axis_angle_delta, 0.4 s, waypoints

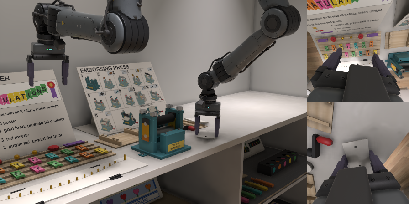R 177 -310 18, 0 0 -100, -87 -50 0, 67. L 400 246 253, 10 0 -99, -29 -96 -3, 94. Base. Camera -635 790 413, 70 -69 -20, -70 -71 1

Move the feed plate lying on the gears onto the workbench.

right position: 0.1 0.1 -0.4; gripper: 5.7
left position: 0.0 0.0 0.0
base: 0.0 0.0 0.0
